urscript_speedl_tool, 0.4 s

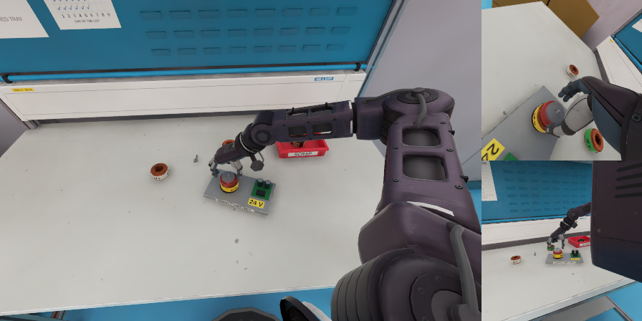R -40 481 378, 0 100 0, -98 0 18, 53, tips 12 6 105, 20 72 105, 5 72 105, -8 35 52, -18 33 47. Base. Head -28 48. Camera 558, 0 74 67, 100 0 0

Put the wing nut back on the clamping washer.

speedl(in_tool([-0.083, 0.120, -0.054, -0.01, 0.00, -0.04]), a=5)
rq_move(88)
set_thumb([0.000, 0.000, 0.000])
set_index([0.000, 0.000, 0.000])
set_middle([0.000, 0.000, 0.000])
set_ring([0.000, -0.001, 0.007])
set_little([0.000, 0.002, 0.003])
set_base([0.000, 0.000, 0.000])
set_head([0.00, 0.00])
